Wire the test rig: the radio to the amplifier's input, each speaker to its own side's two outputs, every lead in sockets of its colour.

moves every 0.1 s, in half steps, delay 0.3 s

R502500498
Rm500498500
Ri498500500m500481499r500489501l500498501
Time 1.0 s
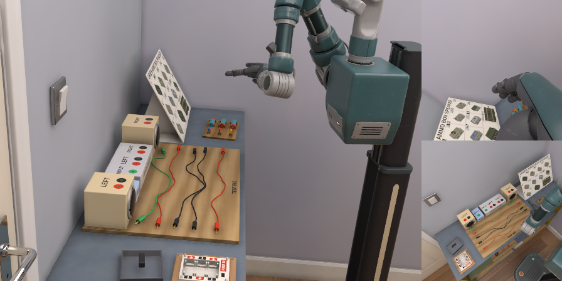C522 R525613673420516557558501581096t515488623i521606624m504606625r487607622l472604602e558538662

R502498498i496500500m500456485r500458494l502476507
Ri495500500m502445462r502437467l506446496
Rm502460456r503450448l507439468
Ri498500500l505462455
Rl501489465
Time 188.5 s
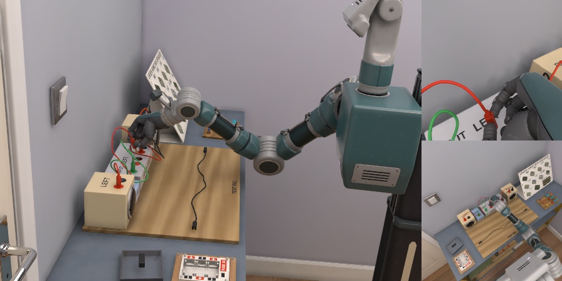C522 R447665630452582468444500583002t517534606i519557608m507545563r490542556l478541551e551671643

R502506498498500504500
hold
hold
hold
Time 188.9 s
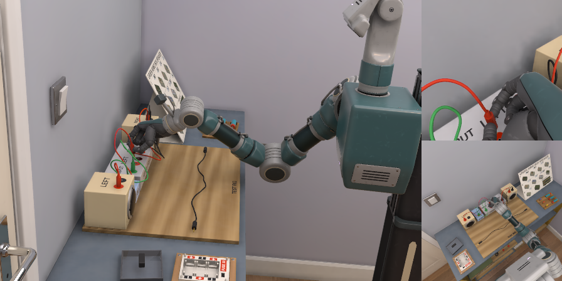C522 R446668629445575463446502584002t517534606i519557608m507545563r490542556l478541551e556676641

R502500498
R504502498498502504500
R506506497497504510500
R512512499496508518500
R514514499496508524500
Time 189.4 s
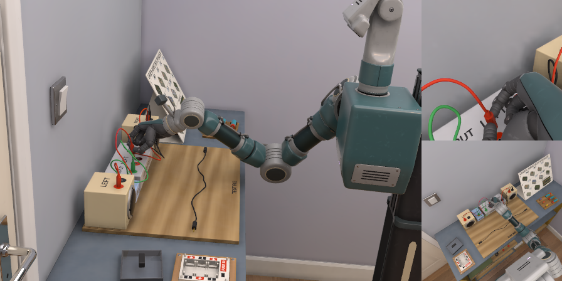C522 R446669629444574463446502584002t517534606i519557608m507545563r490542556l478541551e557676641

R512514499496508522500e542524494
R508510497495506516500t501504498i500496498e530516495
R506506497e516508497
R504502498
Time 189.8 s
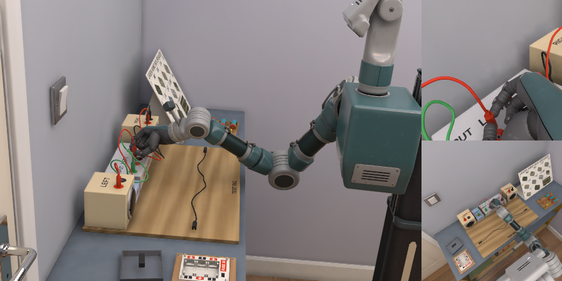C522 R448671630433565464451498587002t517534606i519557608m507545563r490542556l478541551e563681639

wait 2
R500498500
R500500502
R502502502
hold
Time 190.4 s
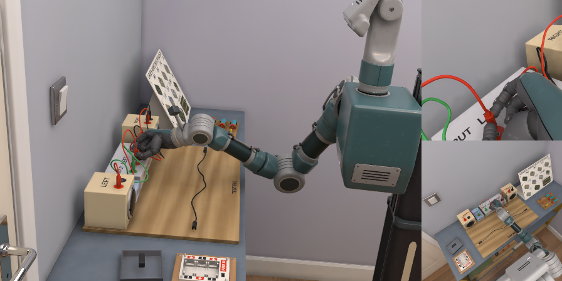C522 R448672630429561464453497588002t518534607i518557608m507545563r490542556l478541551e567683638

R502500498
hold
hold
hold
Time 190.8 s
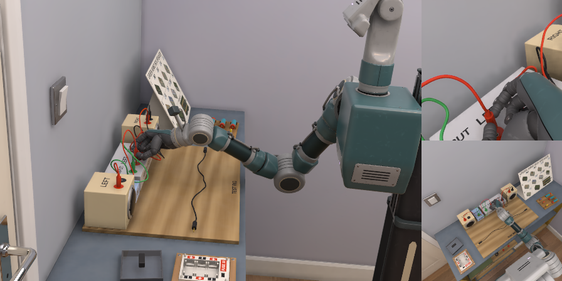C522 R448673631429561464453497588002t518534607i518557608m507545563r490542556l478541551e567683639

R502502498
R502504498
R502506498
R502504498
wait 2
R502500498
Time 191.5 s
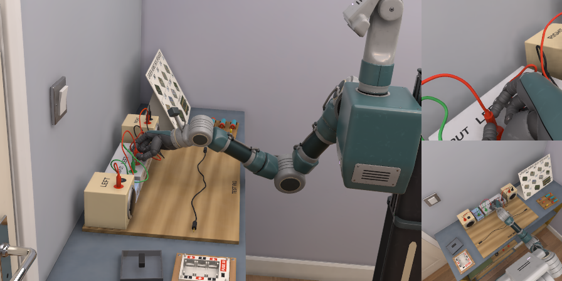C522 R448674631429561464453497588002t518534607i518557608m507545563r490542556l478541551e568683638

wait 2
R502500498
R504500498
R504502498
R502504498
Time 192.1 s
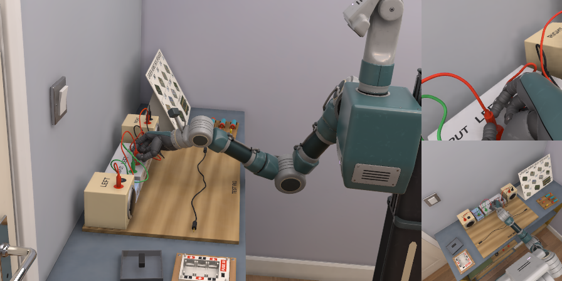C522 R448674631429561464453497588002t518534607i518557608m507545563r490542556l478541551e568683638

R500506498
R500508498t500505497i501495497l500501500
R502506498t499506497i501494497
Rt499507496i501493496
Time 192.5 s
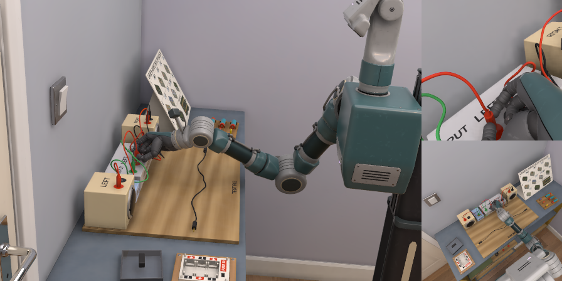C522 R449674631429561464453497588002t518534606i518557608m507545563r490542556l478541551e568683638

Rt500508496i502492496
Rt500505498i501495498m500500499r500501499
Rt500504498i501496498
Rm499500500
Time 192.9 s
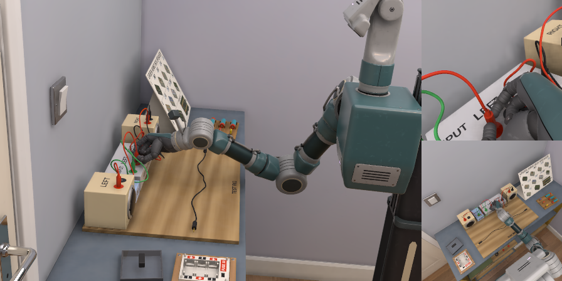C522 R449676631430561464453497588002t518534606i518557608m507545563r490543556l478542551e569684638

Rt499503498i500497498m500500501
R500498498t500501500i500499500
Rt500499500i500501500m501500500
Rt500498500
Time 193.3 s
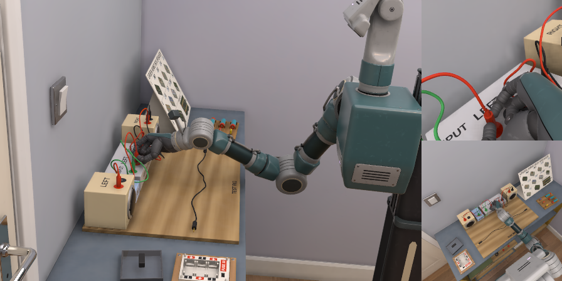C522 R449676631430561464453497588002t518534606i519557608m506545563r490543556l478542551e569684638

Rt500498500i500502500
Rt500497501i500502500
Rt500497500i500503500
Rt500499500i500503500m499499503r500498502l500499501
Rt500502500m499499506r500499503l501498505
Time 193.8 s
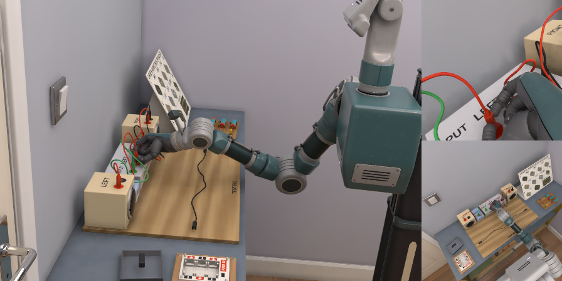C522 R448676631430561464453497588005t518532606i519558608m507545563r490543556l478542551e569684638

R502494498i499501500r500498507l500499503
R500490498m500500506r500500504l501499505
R500476496m500500505r500500502l501499504
R499464494t499503500i500497500m500500505r500499504l501499504
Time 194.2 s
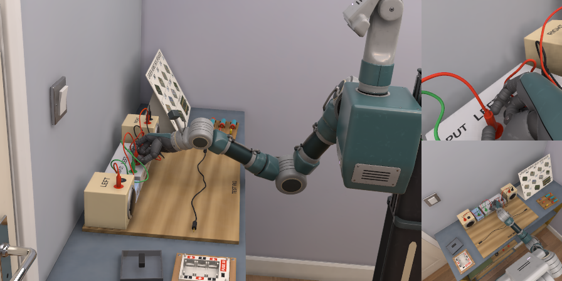C522 R448676631429561464453497588008t518530607i519562608m506544566r490542558l478541553e569684638

R500464496t500505500i501494500
R500478498t500504499
R500490498t500503499i501494499
Ri501494499
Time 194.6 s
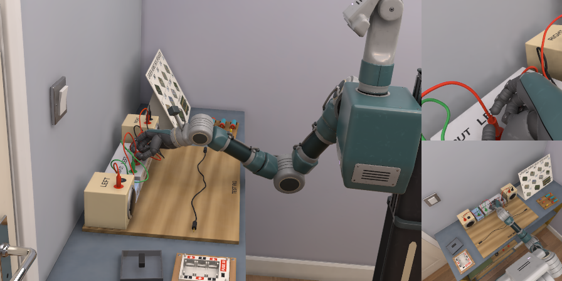C522 R448671630429561464453497588005t518532607i518562608m506543573r490541563l479539558e567683638

R502502498
R502504498t500502500i501495499
R502506498t500503500i500495499
R502510498t499504500
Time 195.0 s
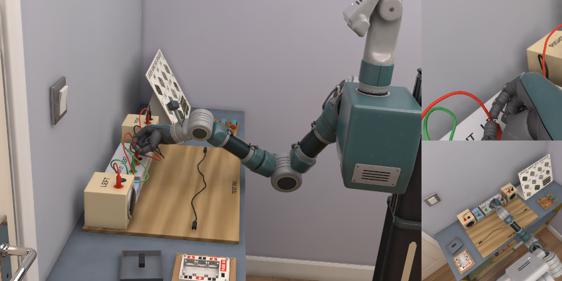C522 R448669630430561464453497588000t518537606i519554608m506544574r490540566l479539559e565682638

R504518498t500500499i500499500
R504524498t501508495i502492495m500500498r500500499l500500499
R504528498t502516490i504485489m500500497r500500497l500500497
R504532498t502519489i504484488m500500497
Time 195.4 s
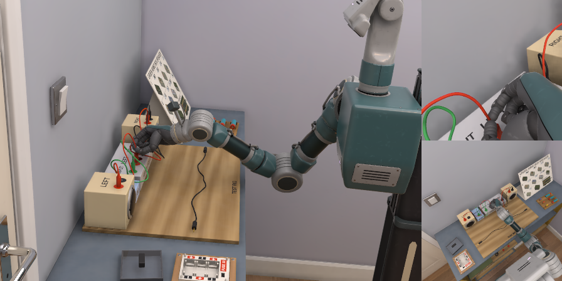C522 R448669630429561464453496588000t518537607i519551608m506544574r490540566l479539559e565682638

R506536497t501515492i503487492m500500497r500500497
R508540497t500511494i502490494m500500497r500500497l501501498e518508504
R506542497t500508497i502492497m500500497l501501498
Rt500505499i501495499r500501498l500501498
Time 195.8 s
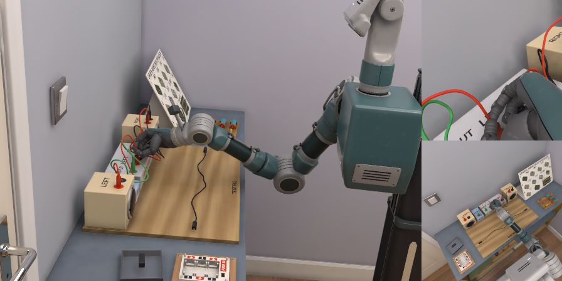C522 R448671630429560464453496588000t519539605i520550606m506544572r490540563l478539557e567683637

R506542497499500494500t499502500i500497500r500501500l501500500
Rm500500501r500501501l500500501
Rm500500502r500500502l500499502
hold
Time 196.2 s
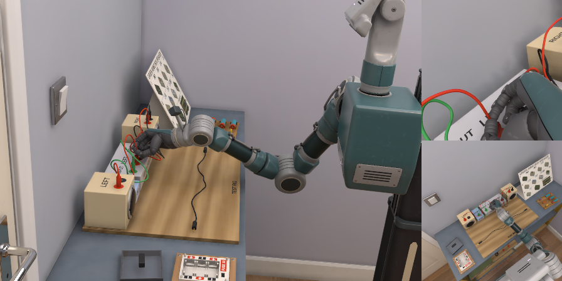C522 R448671630428559464453495588000t519539605i520550606m506544568r490540560l479540555e567683638

Rr500500501
Rm500500501
Rr500500501
R508546499
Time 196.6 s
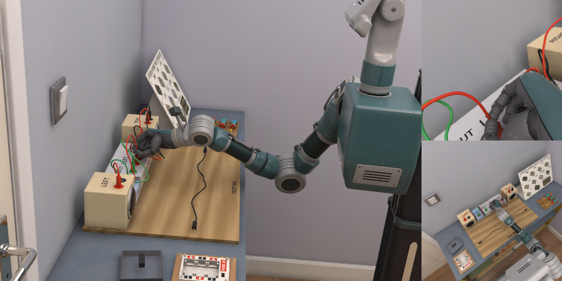C522 R448671630428559464452495588000t519539604i520550605m506543569r490541562l478540556e567683638

R508548499
hold
R506540499
R504520500
R502504500i500498500m500500501
R500494500t499497502i499504502m500500502r500500501l501500501
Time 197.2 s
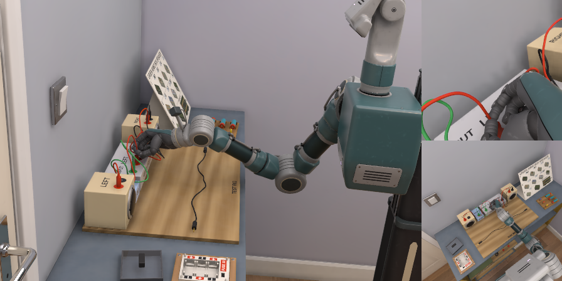C522 R448671630428559464452494588000t519539604i520550605m507543570r490541563l478539556e568683639

R502488500t499492501i498513502r500500502l500500502
R504488498t499491500i498515501m500500502l500500502
R506490499t499490500i498512500m500500502r500500502l500500502
R508490499t499495500i499506500m500500502
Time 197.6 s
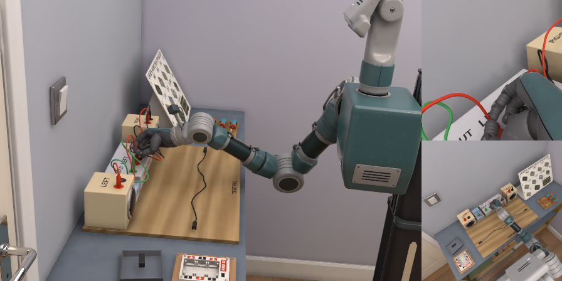C522 R448671630430561464452496588000t518538605i519551606m507543571r490541563l479539557e566683638

R518486502502498500500t500498501
R533476505502494500500
R553466505504488498500
R572454502505482493500e533486557
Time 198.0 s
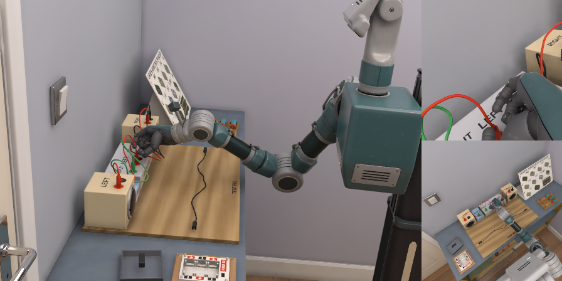C522 R449669631429561464453497588013t517527606i517566608m507543573r490541565l478539559e566682639

R586448492507476491500e536480565
R590448478509472491500e533480559
R591456458509470491500e528482546
R585464438509470491500e517484533
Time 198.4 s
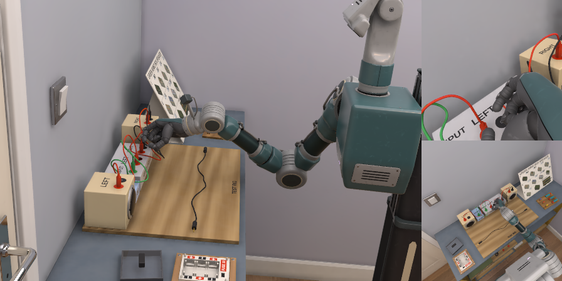C522 R458663631433563461446495584013t517527607i517567608m507543574r490541566l478539559e571681646

R577476421509470491500e506488520
R566488408509470491500
R557498400509470491500
R549506393509468491500
